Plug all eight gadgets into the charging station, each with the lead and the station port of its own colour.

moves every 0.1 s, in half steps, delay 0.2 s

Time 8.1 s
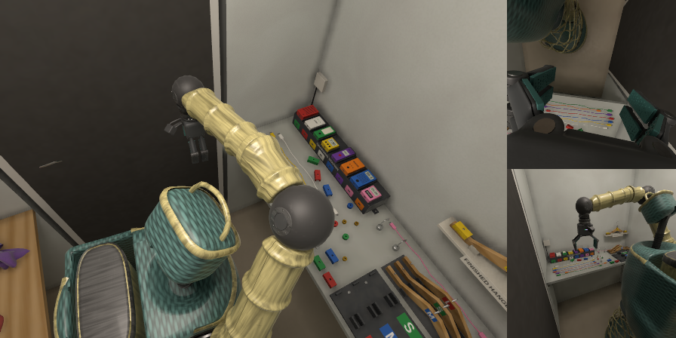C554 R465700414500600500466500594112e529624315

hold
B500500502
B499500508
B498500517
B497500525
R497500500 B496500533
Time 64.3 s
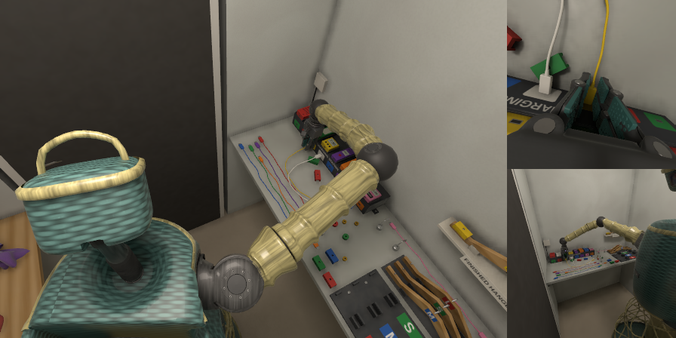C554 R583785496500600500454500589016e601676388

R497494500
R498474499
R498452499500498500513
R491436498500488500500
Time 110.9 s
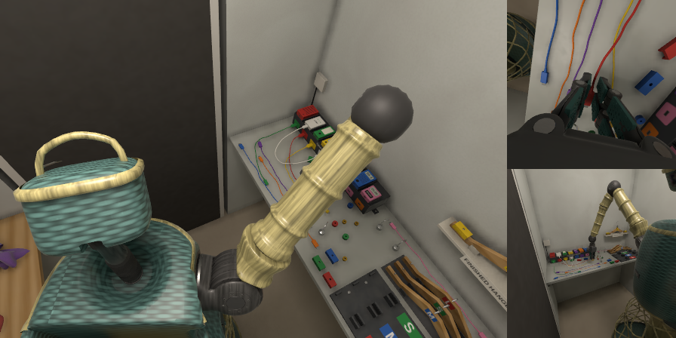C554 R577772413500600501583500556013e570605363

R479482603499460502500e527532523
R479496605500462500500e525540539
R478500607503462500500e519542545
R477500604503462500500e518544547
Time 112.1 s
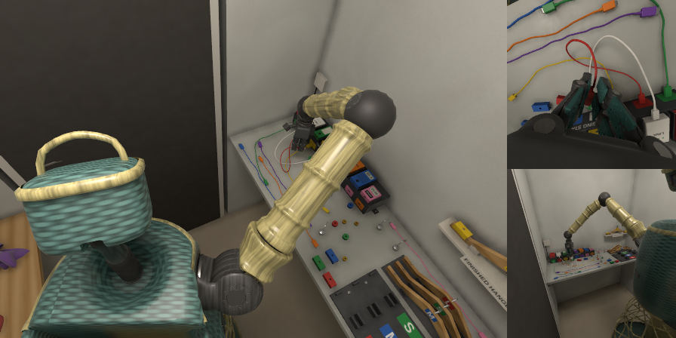C554 R564762476500600499510501599013e575626385

R478500607503462500500e478560563
R479502605503462500500e474564565
R480504604503462500500e467564564
R484510596501466498500e464568561
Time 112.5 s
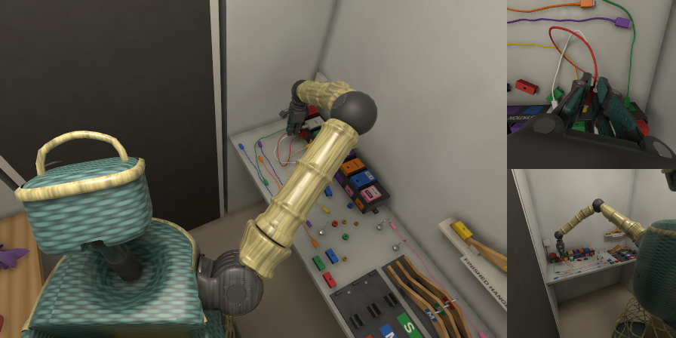C554 R560762499500600499482501598013e572639398

R490518586501472498500
R505530562503482500500
R518536534503492500500
R522526514
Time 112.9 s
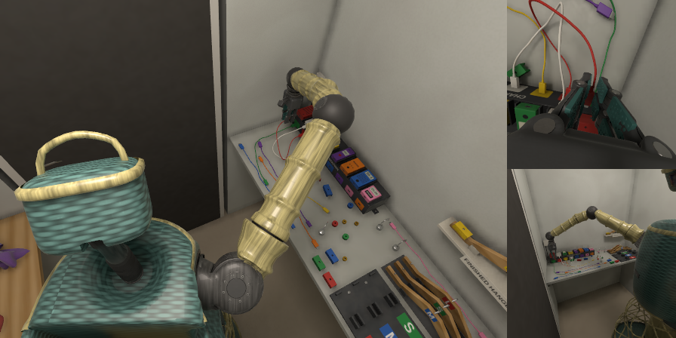C554 R557764520500600499458501591013e564654412

R519512508
R510504506
R507500504
hold
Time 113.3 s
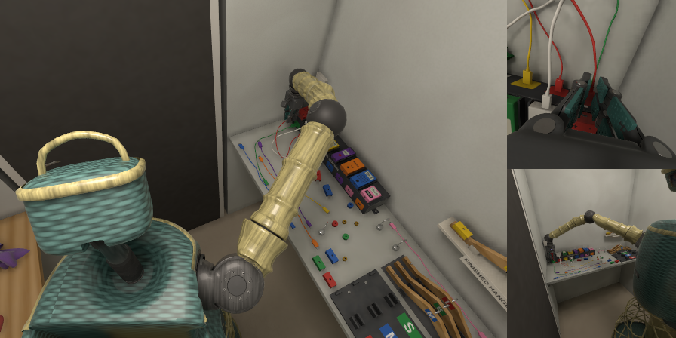C554 R561770525500600500455500589013e563661415

hold
hold
hold
R506500508500498500500
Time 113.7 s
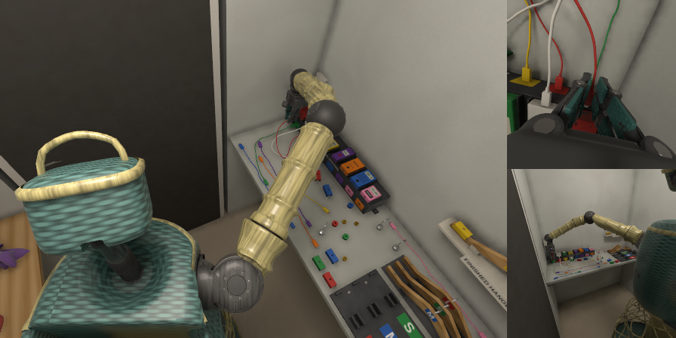C554 R562770525500600500455500589013e563662416

R514502514
R515504513
R512502508
R509498505501500498500
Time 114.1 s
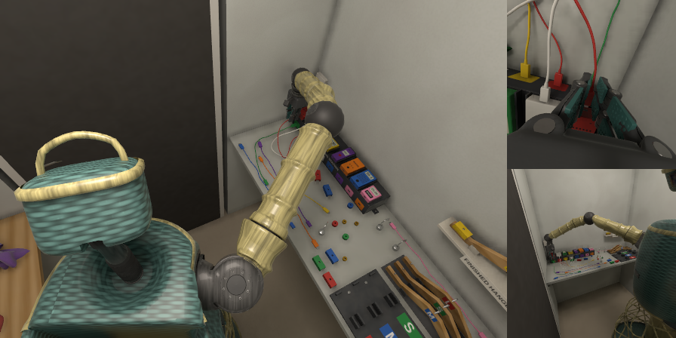C554 R564770527500600500454500589013e563664417

R507498504
R509500505
R512498505
R515498507
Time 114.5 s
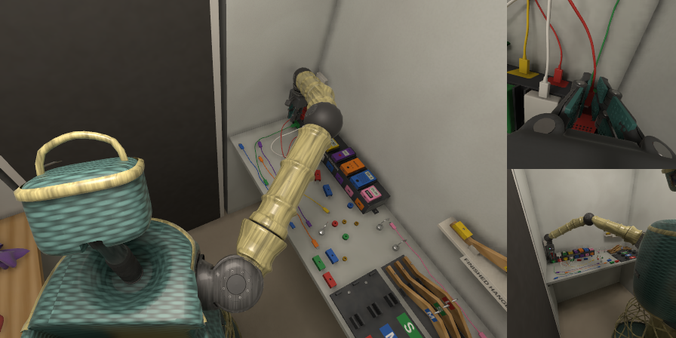C554 R566770528500600500454500589013e562666417

R515498507
R512498508
R510498506
R503498503
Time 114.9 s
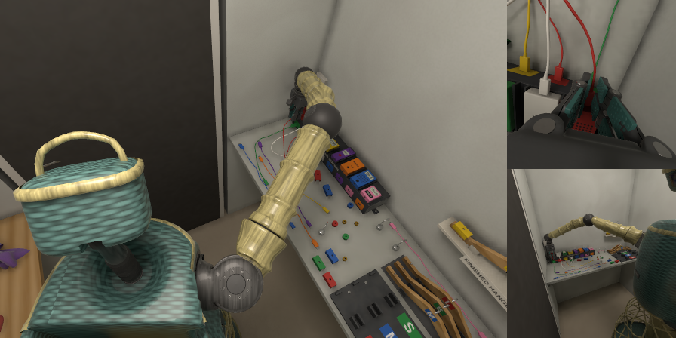C554 R567770529499600499454501589013e562668418

R497498500
R496498499
R497498497
hold
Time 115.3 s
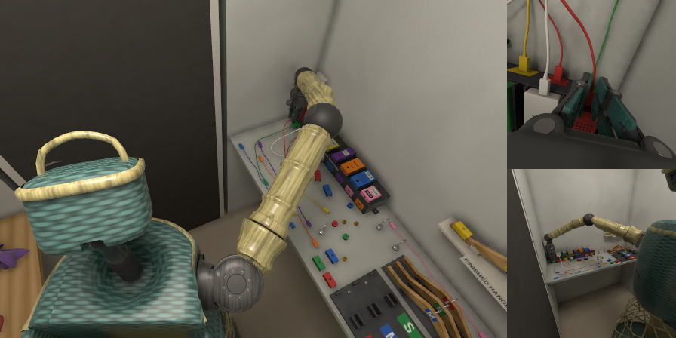C554 R567770529500600500454500589013e562667418

R497498500
hold
R497498500500500500517
hold
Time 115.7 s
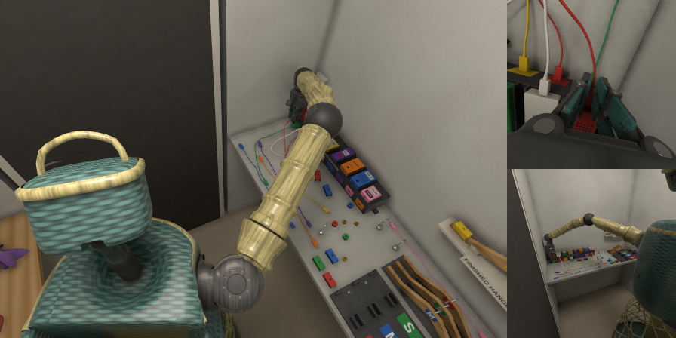C554 R567771529500600500454500589013e562666418

hold
R501500498
R501498498
R498482499e507494495
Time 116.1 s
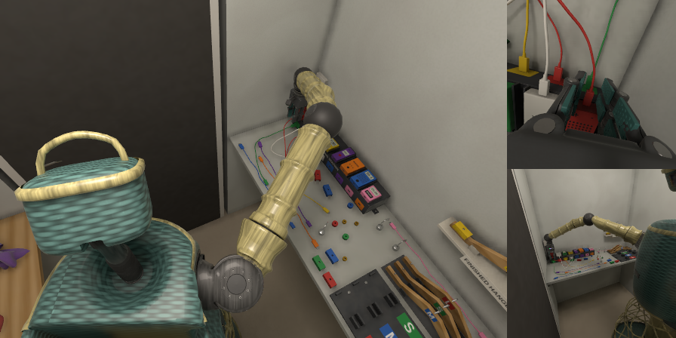C554 R566770529500600500454500589030e562666418

R497460497500500500516
R499452473500506500500
R496462439500514500500
R504476412500522500500
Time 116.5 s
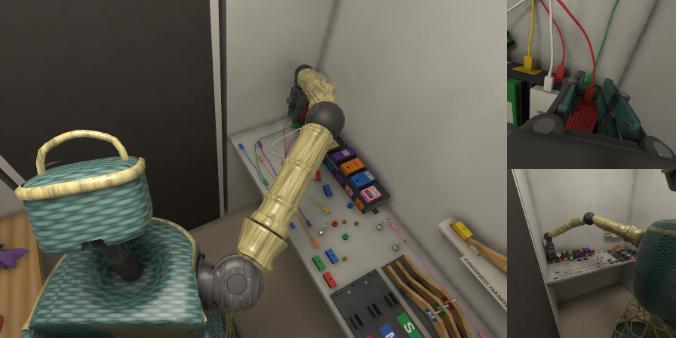C554 R566766528500600500454500589040e563664417

R516488401500530500500e550430432
R524498397500536500500e550438429
R526500399499538502500e541444433
R526498399497538500500e534446435
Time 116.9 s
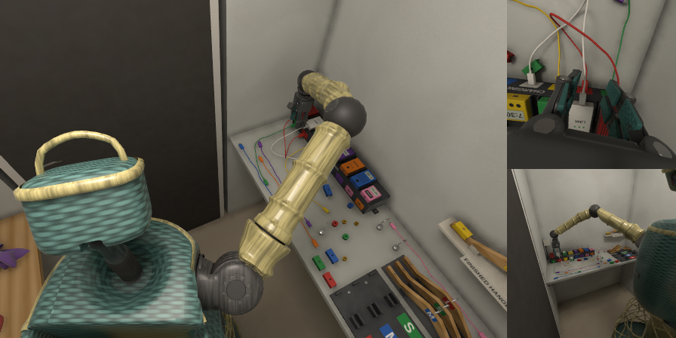C554 R569761510501600501471499596046e571649405

R525498396497538500500e532448435
R525500396498538499500e526450435
R527500397498538499500
R526500399497538500500
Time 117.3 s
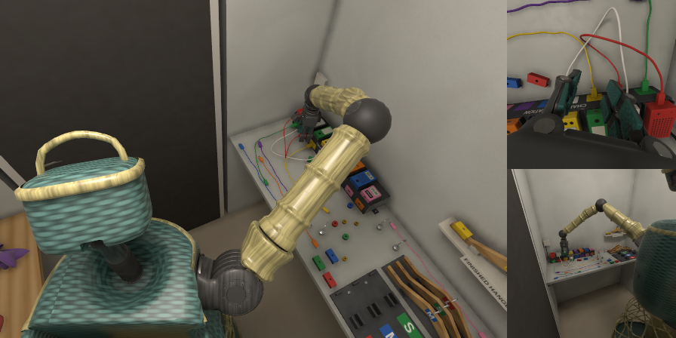C554 R574762488500600501499499600046e580637390

R526498399497538500500e515454439
R526498399499536502500e513456438
R529498398500536500500e506456440
R529500398498538499500e500458445
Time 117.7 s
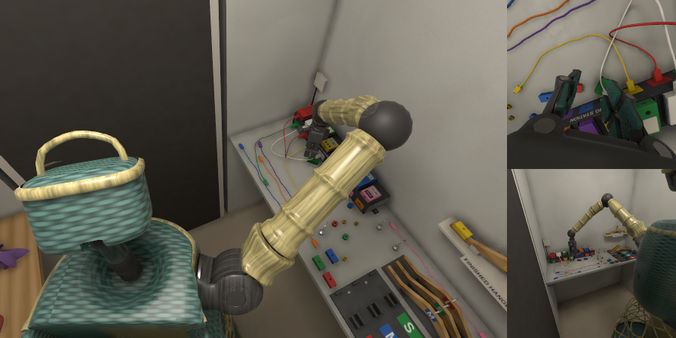C554 R580762466500600501527499596046e583626376

R526500399497538500500e496458446
R526498399497538500500e491458448
R526498399498536499500e490460450
R526504399498536499500e489464454
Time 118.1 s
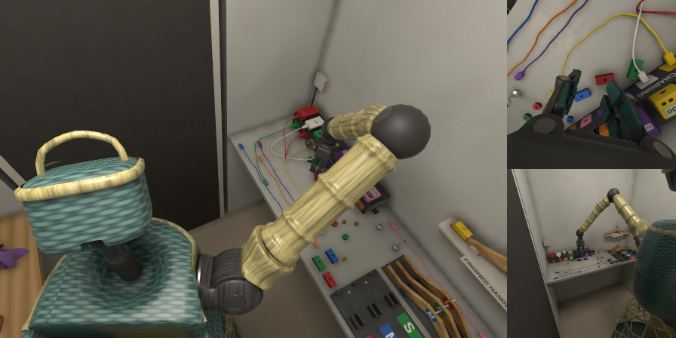C554 R586762444500600501552500585046e584617363

R526512399498536499500e488470461
R523534412498526499500
R520560427497514500500
R513572454497506500500e514528527
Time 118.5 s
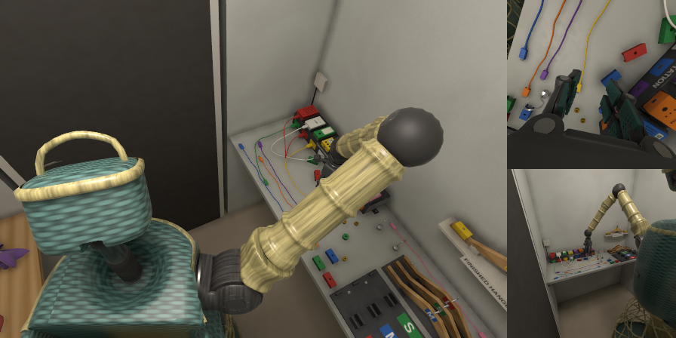C554 R592764422500600501572499569046e583609352

R507570480e513534540
R501550493e507528538
R497524500
R497508500
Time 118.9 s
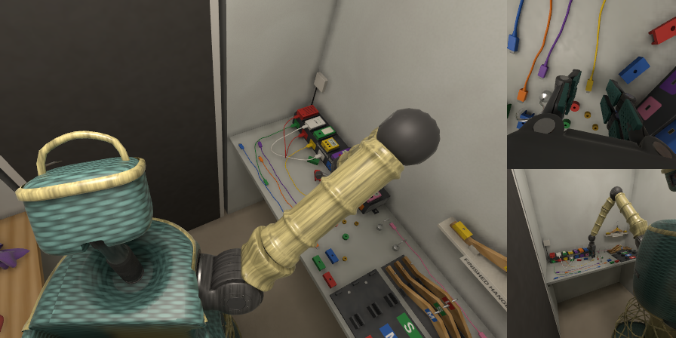C554 R594778414500600500575500566046e585614357

hold
hold
hold
hold
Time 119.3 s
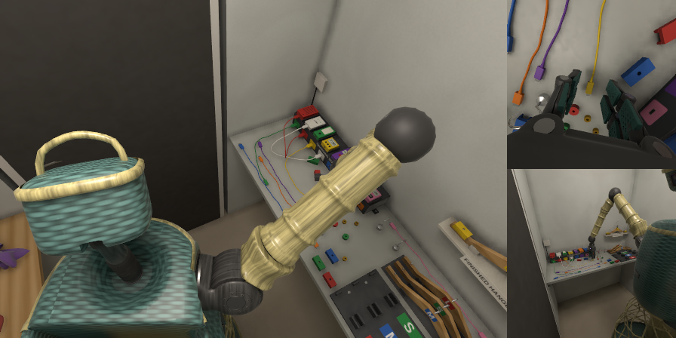C554 R594781414500600500575500566046e585616360

R498514499500492500474
R498530496500484500500
R498540499
R500538500
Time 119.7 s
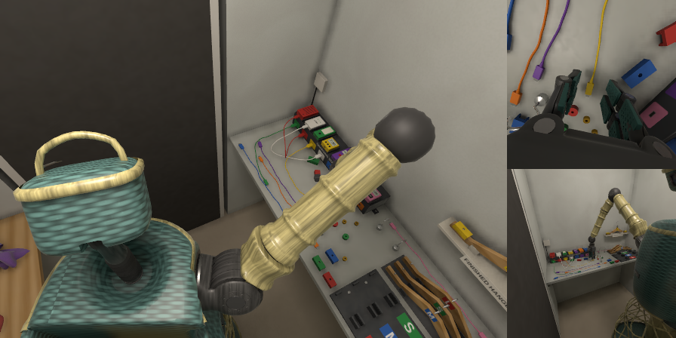C554 R594783414500600500572500569041e586616360

R499528502
R497520500e507516511
R498510499e506510502
Re503502500
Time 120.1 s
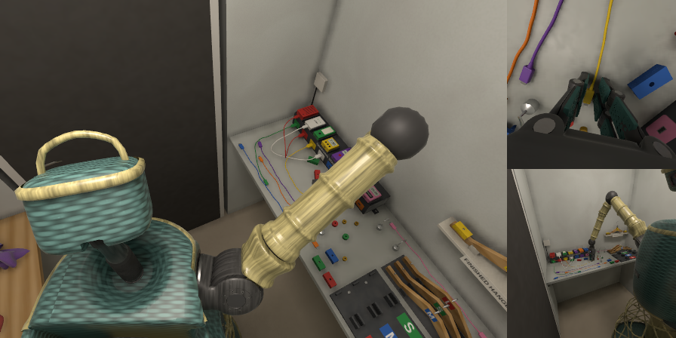C554 R594790414500600499570500571020e587621366

hold
hold
R500502500500500500490
R500502500500500500490
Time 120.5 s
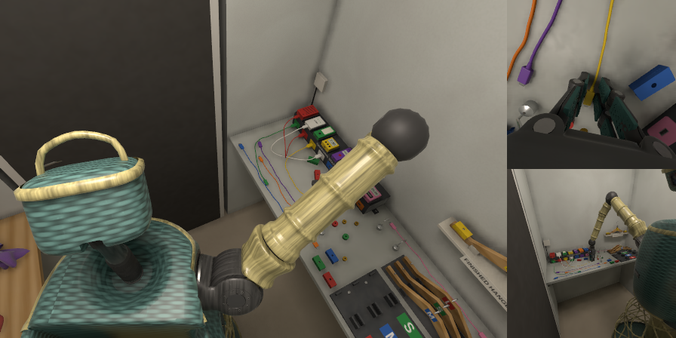C554 R594791414500600500570500571020e588622366

R498502499500500500486
hold
R498496499
R498464499
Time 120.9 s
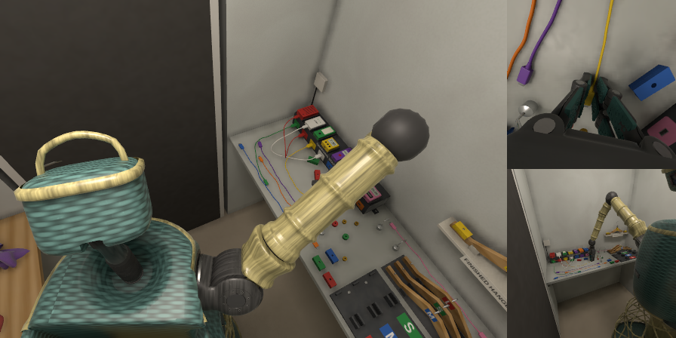C554 R594791414500600500570500571013e588623366

R499424502500498500500
R496398507500496500500e488444427
R493394515498492499500e491450427
R491414532498480499500
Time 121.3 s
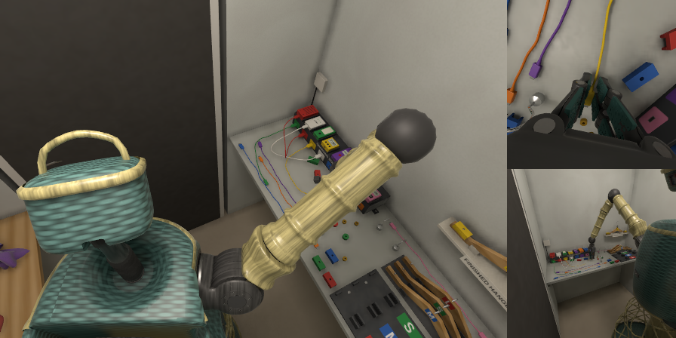C554 R594780414500600500570500572013e586617361

R490442546499468502500
R488466558499462502500
R488478563500462500500e519522506
R483488567500462500500e521530518
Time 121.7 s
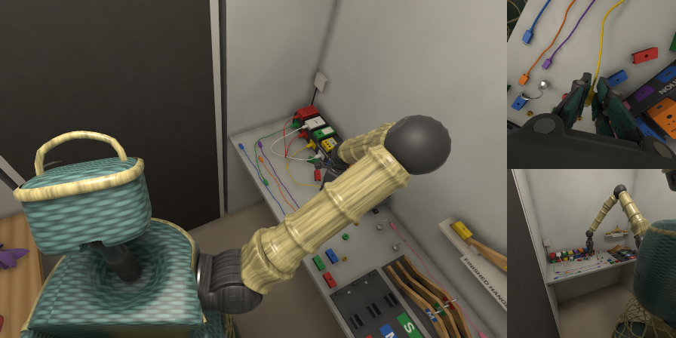C554 R592764422500600500556500583013e586611349

R483496567500462500500e521534525
R484500568501460498500e519534530
R484500568503460500500
R484498568502462501500
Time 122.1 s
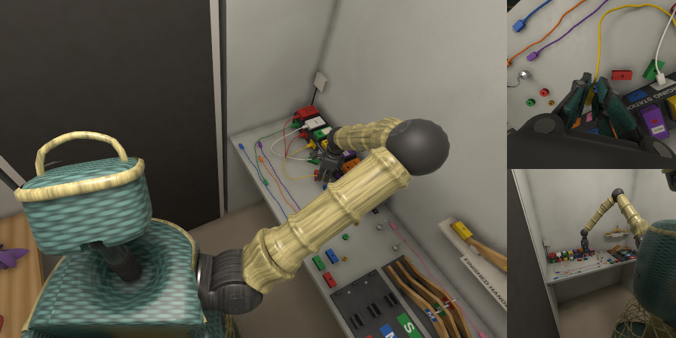C554 R589762436500600499530501595013e590616352

R484498565502462501500
R484500565500462500500e511538533
R484502568500462500500e510540537
R486502569503462500500e506538539
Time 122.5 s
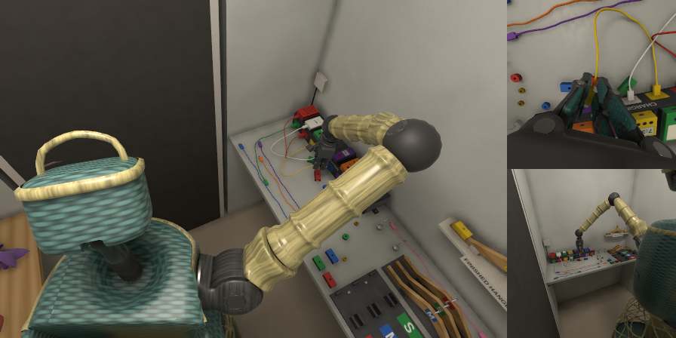C554 R586762451500600499501501600013e593624360

R487504568503460500500e502536541
R487508565502460501500e501538543
R491512563500464500500e499540544
R505526549501472498500
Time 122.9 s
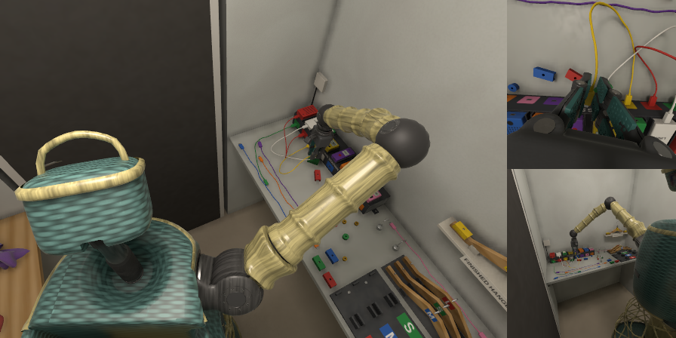C554 R583763465500600499472501596013e594632369

R518536531503480500500
R521528515
R518512510
R512502508500500500500
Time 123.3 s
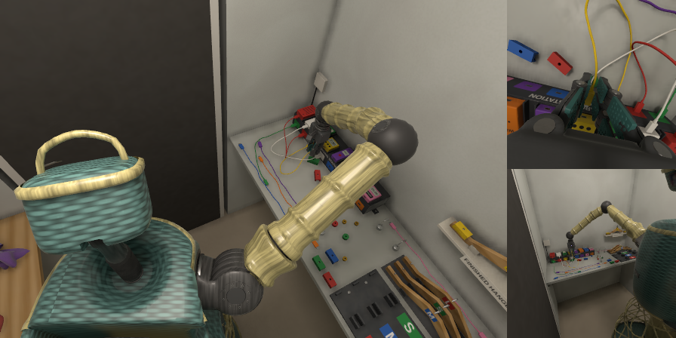C554 R585769475500600500454500589013e594641377

R507500504
hold
hold
R500498500
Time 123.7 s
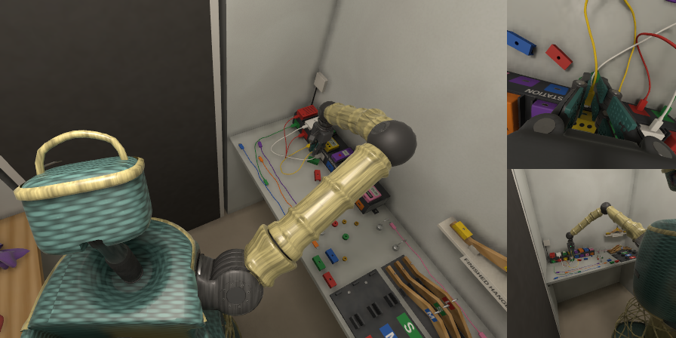C554 R587770476500600500454500589013e595643378

hold
R499498502
R506498508
R514500512
R514500512
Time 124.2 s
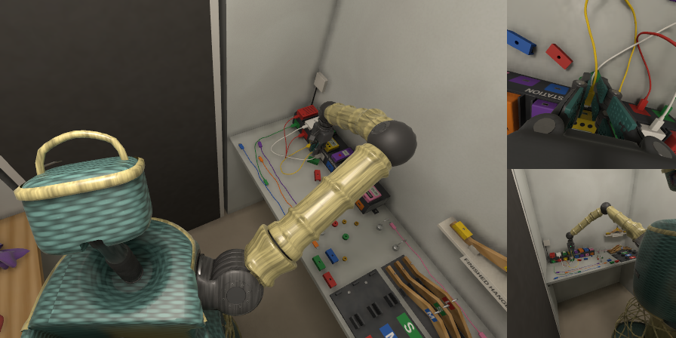C554 R588770476500600500454500589013e595643378

R512500508
R509498505
R507498504
R509498505
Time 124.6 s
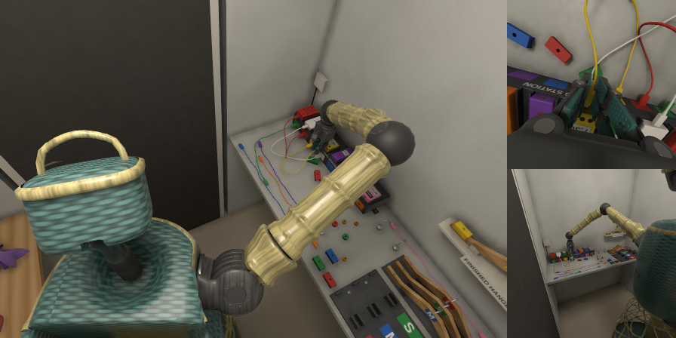C554 R591770479500600500454500589013e595645379

R513498506e507510498
R515498507
R515498507
R512498508503500497500
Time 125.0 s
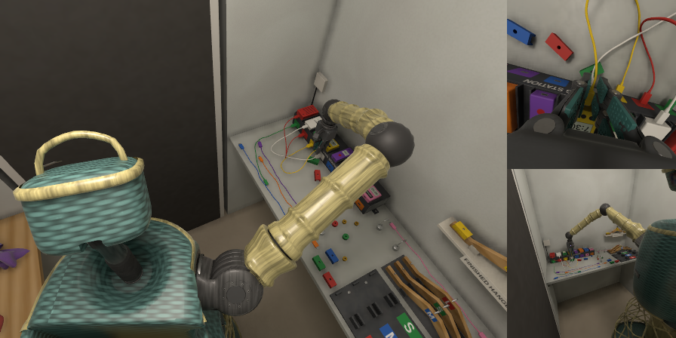C554 R592770480499600499454500589013e596646379

hold
R505500504
R497500500
R497498500
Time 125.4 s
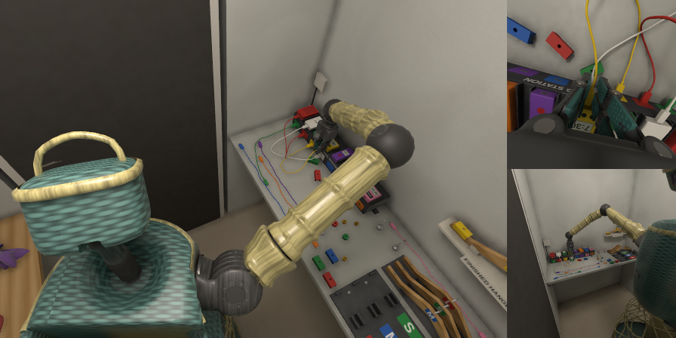C554 R593770480499600499454500589013e596647379

hold
hold
R497498500500500500517
hold
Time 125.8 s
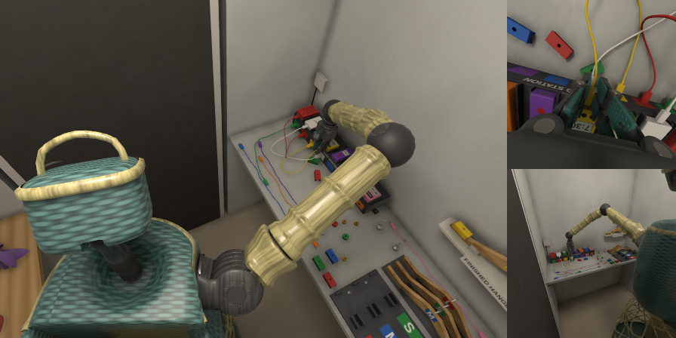C554 R593770480500600500454500589013e596646379

hold
hold
R498486499
R501464498
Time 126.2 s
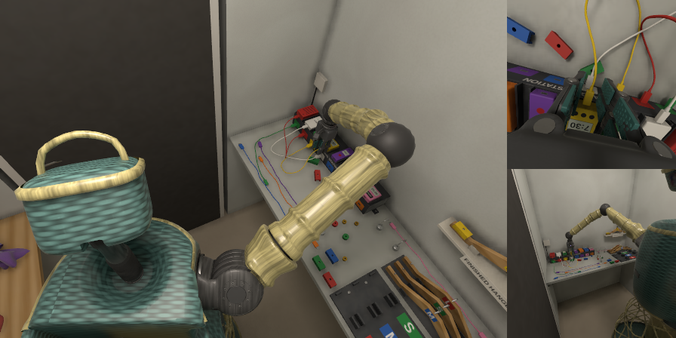C554 R592770480500600500454500589030e596646379

R482454500500494500516
R449462501500482500500e490480497
R428476507500472500500e486486507
R427490514498466499500e482494519
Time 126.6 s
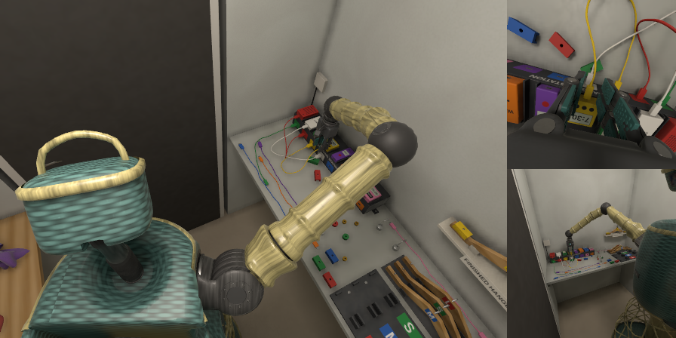C554 R591765480500600500453500588035e595643378

R428498517498462499500e479500524
R428500520500462500500
R428498520502462501500
R428498520500462500500
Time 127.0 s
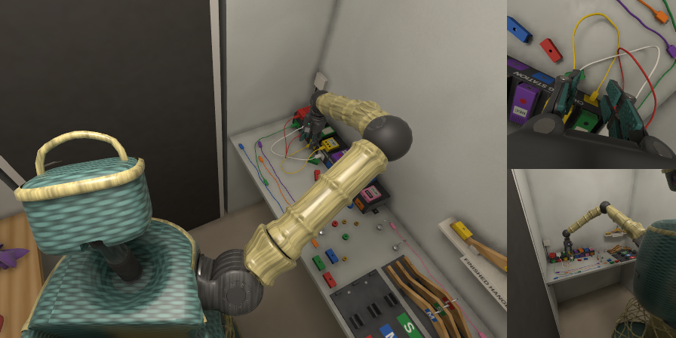C554 R576762482501600500433501574046e591641381

R428500520500462500500e480508530
R428500523500462500500
R431502520499462502500
R428500520500462500500
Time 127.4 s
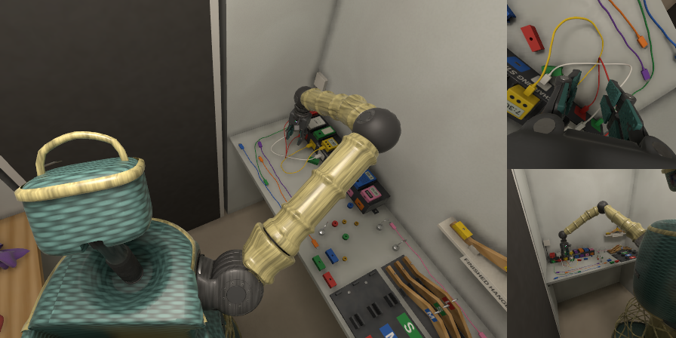C554 R561761487501600500415501552046e586641387

R428500520502462501500e475508529
R428500520502462501500e478512529
R432508518500462500500e476516532
R432514521500462500500
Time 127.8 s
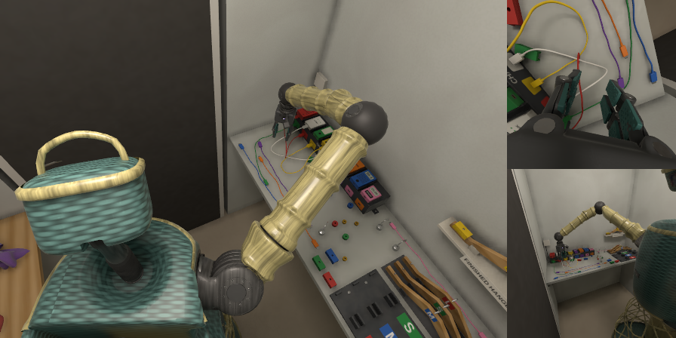C554 R546762492501600500403501526046e580643394

R436528519500462500500
R446542517502462501500
R463558510502466501500
R480568504500470500500e495546527
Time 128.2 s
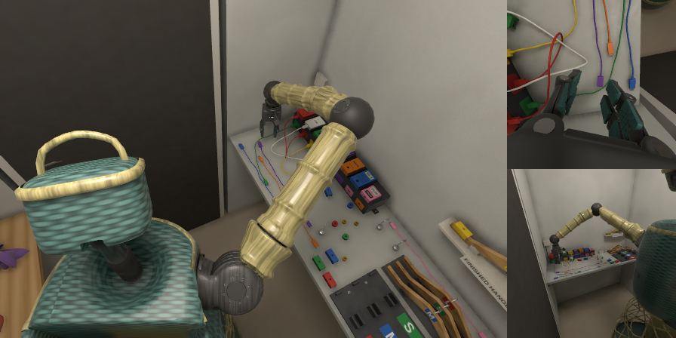C554 R531765496501600500400501497046e573646401

R492560501500480500500e502542520
R497540500e501526511
R497518500502498501500e498508506
hold
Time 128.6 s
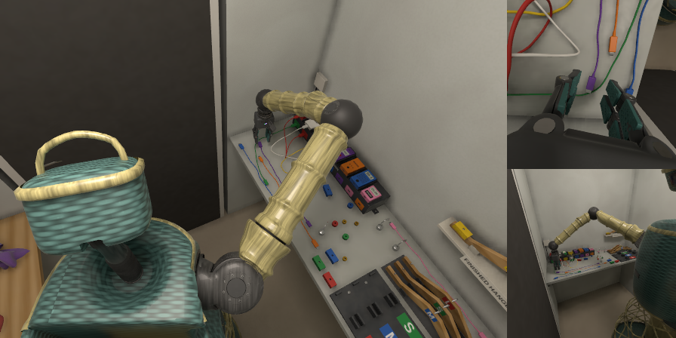C554 R526779497501600499403501476046e571655408

hold
hold
R501514496500500500477
R501530493
